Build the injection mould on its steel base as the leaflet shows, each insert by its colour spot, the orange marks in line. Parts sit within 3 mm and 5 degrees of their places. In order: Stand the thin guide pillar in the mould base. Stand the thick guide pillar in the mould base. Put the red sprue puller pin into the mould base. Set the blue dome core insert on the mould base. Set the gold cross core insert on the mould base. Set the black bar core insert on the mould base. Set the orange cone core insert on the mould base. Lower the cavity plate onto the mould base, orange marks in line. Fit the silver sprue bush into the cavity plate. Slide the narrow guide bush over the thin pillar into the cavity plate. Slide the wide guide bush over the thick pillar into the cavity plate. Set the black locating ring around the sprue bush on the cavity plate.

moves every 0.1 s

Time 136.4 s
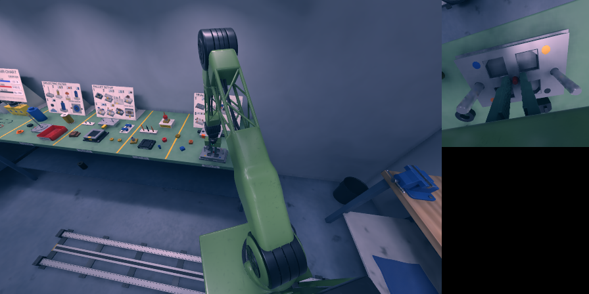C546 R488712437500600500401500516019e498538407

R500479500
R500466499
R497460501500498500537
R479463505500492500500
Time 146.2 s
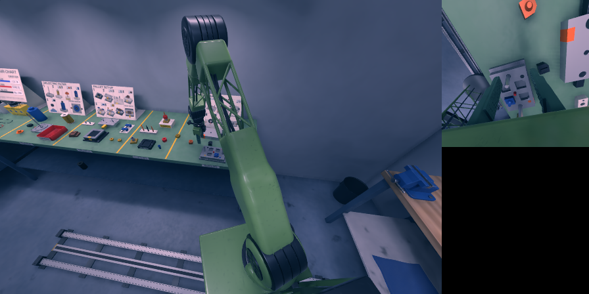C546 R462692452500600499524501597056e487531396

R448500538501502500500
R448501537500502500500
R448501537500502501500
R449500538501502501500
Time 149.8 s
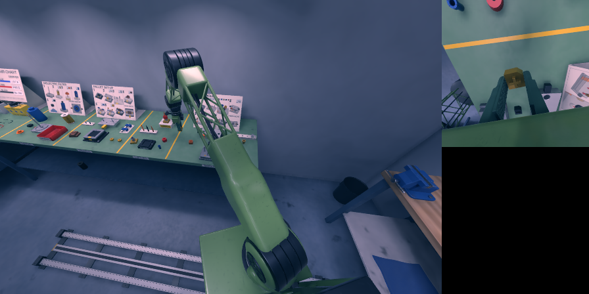C546 R425689478499600501496499600032e466552403

R548498462499468499500
R548499460500468499500
R548500460500467500500
R549500461499467500500
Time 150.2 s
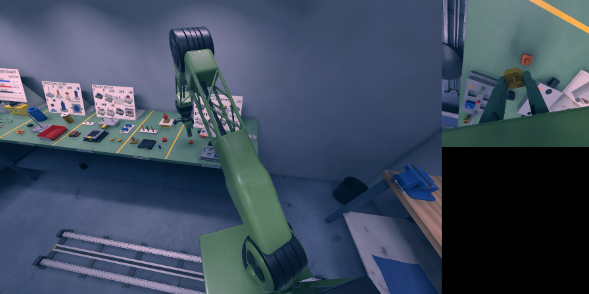C546 R443689463499600501454499589032e477536397

R549499461499467499500
R548499461499467499500
R548500460499467499500
R548502461499468499500
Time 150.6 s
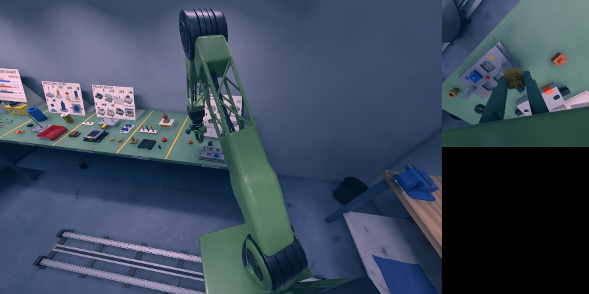C546 R467689443500600500413500550032e488526392

R544506465500471500500
R537511470500475500500
R524521481499484499500
R510529491499492499500
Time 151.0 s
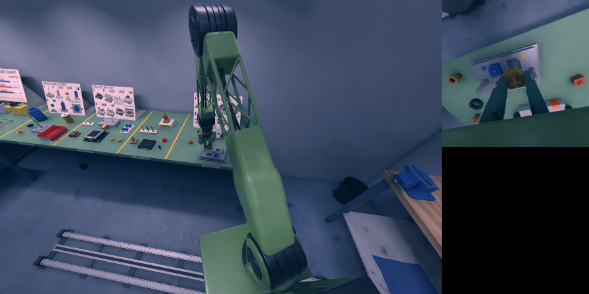C546 R480696432500600500402500521032e495523393

R503533498
R501529500
R500518500
R500509500
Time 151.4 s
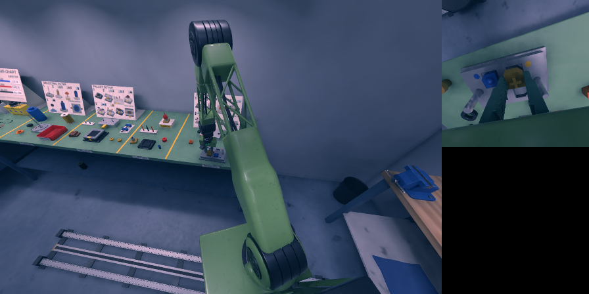C546 R480707432500600500402500520032e492532400

hold
R500500500
hold
hold
R500500500
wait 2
R500500500
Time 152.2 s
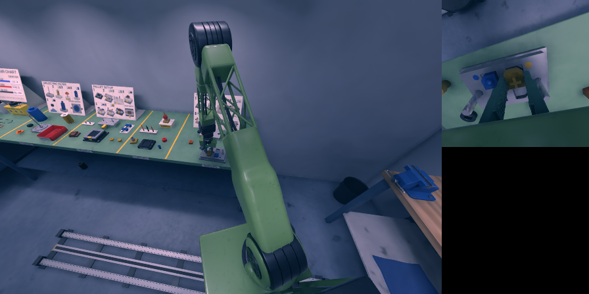C546 R480707432500600500402500520032e492533401

R500502500
R500504501
R500504501
R500504500
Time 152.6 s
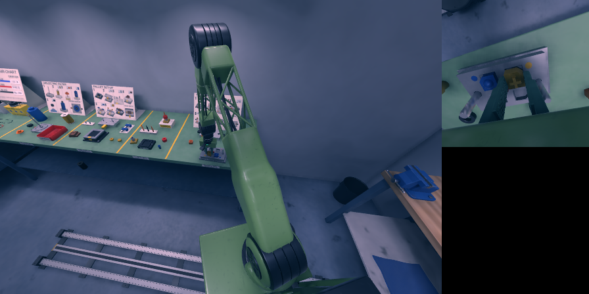C546 R480709432500600500402500520032e492535402

R500504499
R500505500
R500505500
R500504500
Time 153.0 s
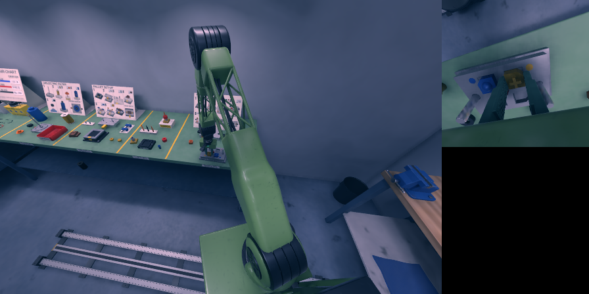C546 R480711432500600500402500520032e491536403

R500502500
hold
hold
R500500500
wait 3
R500500500500500500510
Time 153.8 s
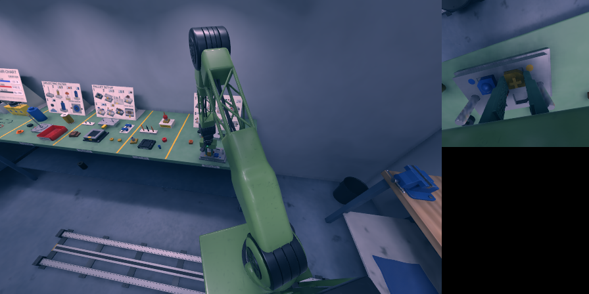C546 R480711432500600500402500520032e491537403

R500500500500500500509
hold
hold
R500497500
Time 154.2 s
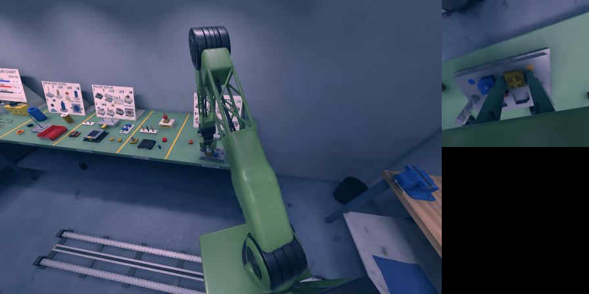C546 R480711432500600500402500520041e491537403

R500488500
R500477500
R500465500
R500461509500499500515
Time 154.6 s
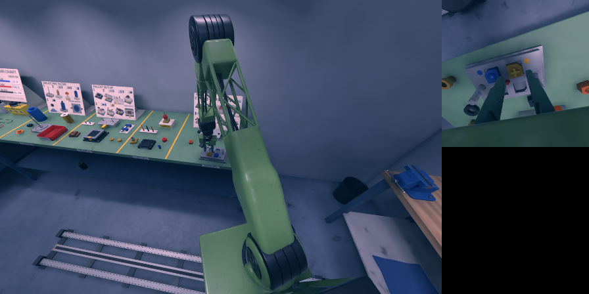C546 R480700432500600500402500520041e493529398

R500467529500497500500
R500480550500496500500
R500495561500495500500
R500508558500495500500
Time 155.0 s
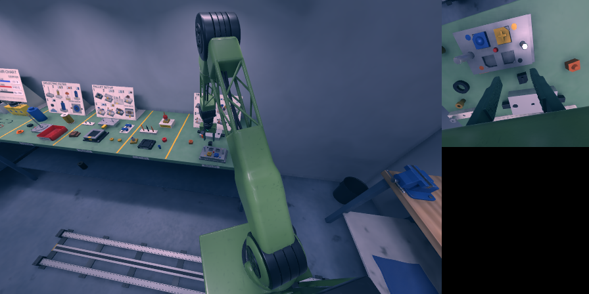C546 R480693454500600500401500513056e498528398

R500522548500496500500
R499531533
R499536518501499500500
R500533508
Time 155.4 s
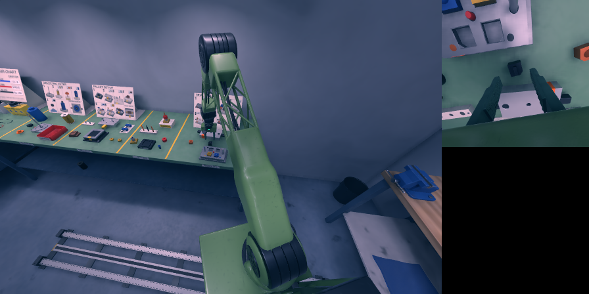C546 R480706467500600500401500510056e498542410

R500520503
R500508500
hold
hold
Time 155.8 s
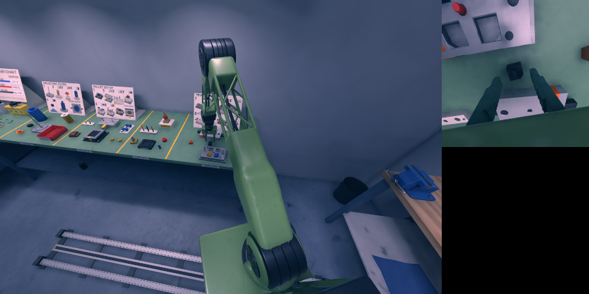C546 R480710467500600500401500510056e497546412

hold
R500500500
hold
hold
R500505500
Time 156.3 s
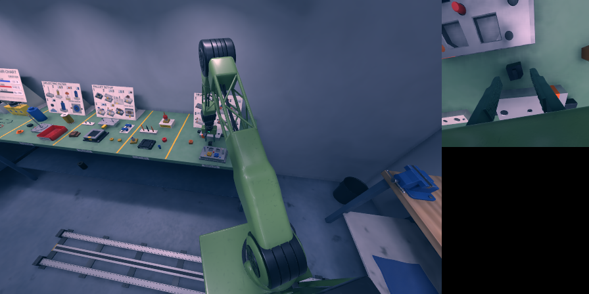C546 R480710467500600500401500510056e497546412

R500511500
R500516500
R500515500
R500511500
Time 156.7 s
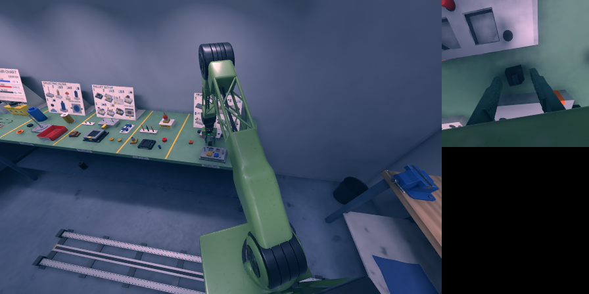C546 R480716467500600500401500510056e497550415

R500507500
hold
hold
R500500500500500500460
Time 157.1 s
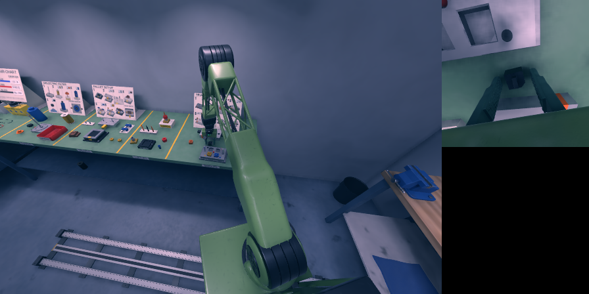C546 R480717467500600500401500510056e496552416

R500500500500500500460
R500500500500500500460
R500500500500500500460
R500500500500500500468
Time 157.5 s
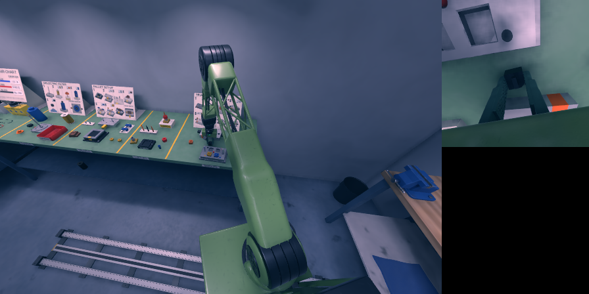C546 R480717467500600500401500510032e496552416

hold
R500499500
R500493500
R500484500
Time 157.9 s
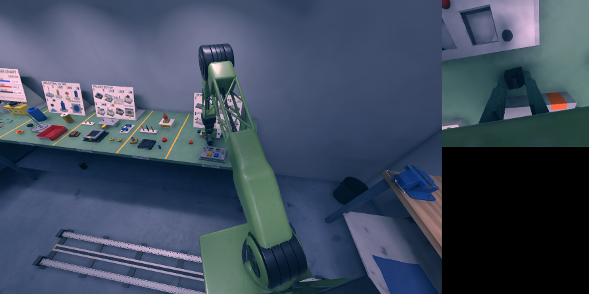C546 R480716467500600500401500510032e497551415

R500476500
R500469499
R501458496
R502451490500501500500
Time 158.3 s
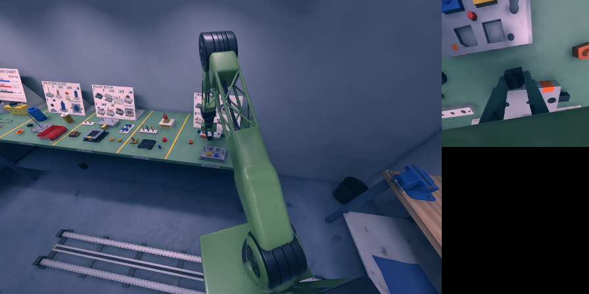C546 R481700466500600501401500510032e498541409

R503457475500503500500
R504471461499505500500
R505491456499506500500
R505509460500505500500
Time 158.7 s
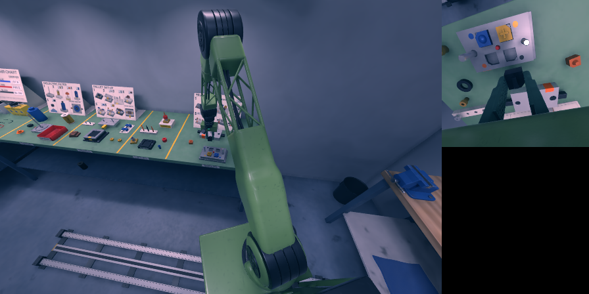C546 R482691450500600501402500518032e500526398

R503524476500503500500
R501529491
R500530499
R500527500
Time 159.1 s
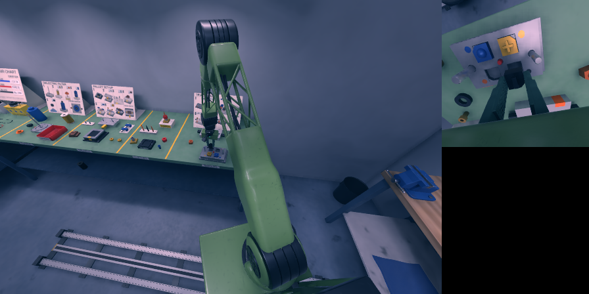C546 R483703445500600500402500519032e498532402

R500517500
R500508500
R500503499
R500501500
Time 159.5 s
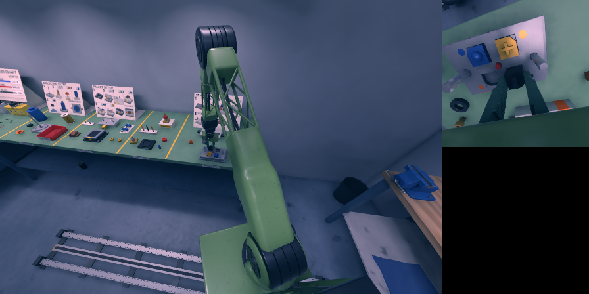C546 R483707445500600501402500519032e497536405

hold
hold
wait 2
R500500500
R500501500
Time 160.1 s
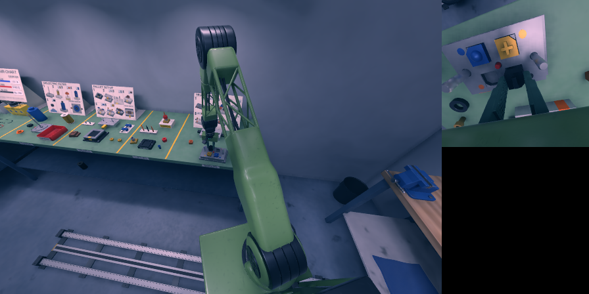C546 R483707445500600500402500519032e497536405

R500503500499501500500
R500504499
R500504500500500500500
R500504500
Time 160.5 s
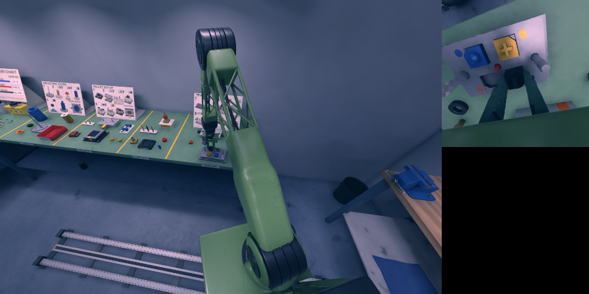C546 R483709445500600500402500520032e496538406

R500505500
R500505500
R500504500
R500503500
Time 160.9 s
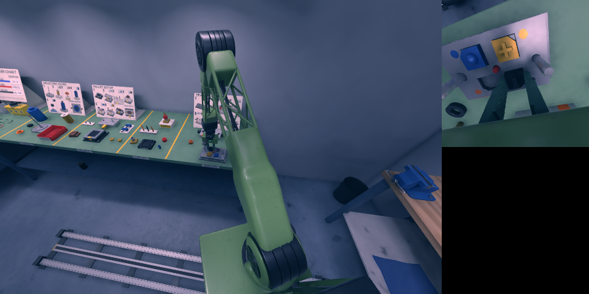C546 R483711445500600500402500520032e496540407

hold
hold
R500501500500500500510
R500501500500500500509
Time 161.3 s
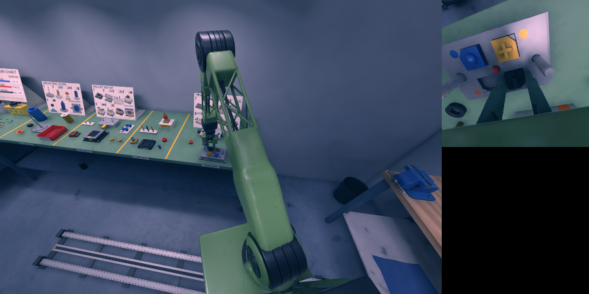C546 R483712445500600500402500520036e496540407

hold
hold
R500495500
R500486500
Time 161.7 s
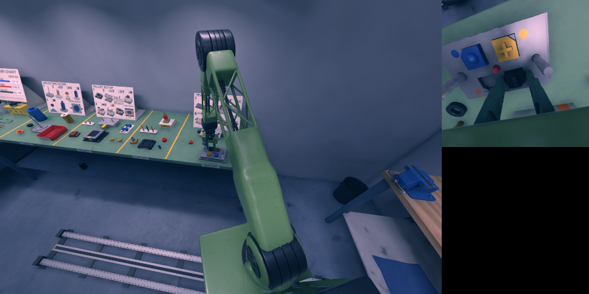C546 R483710445500600500402500520041e496539407

R500473500
R500462500
R489461506500498500515
R469469519500495500500
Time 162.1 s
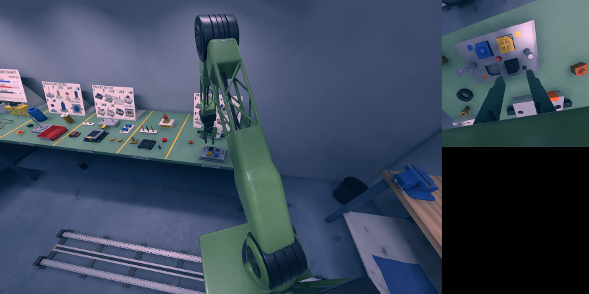C546 R479695448500600500402500518047e497529399

R453483529499493500500
R447493532499493500500
R446500534500492500500
R444504534501492500500
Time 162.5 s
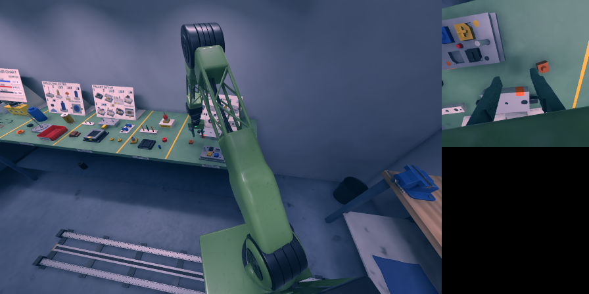C546 R459692460500600499400500508056e486534399

R450513531501493500500
R461525523500494500500
R475534516500496501500
R487537509501498501500
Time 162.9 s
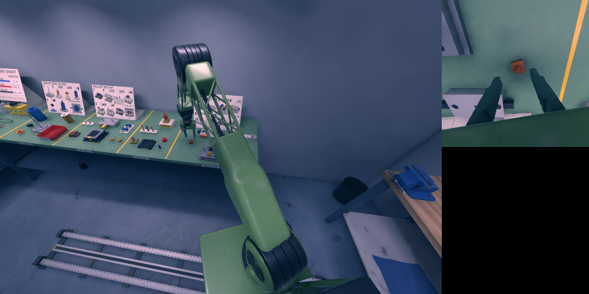C546 R441703471500600499400500499056e475549405

R495529504
R498517501
R500507500
R501502499
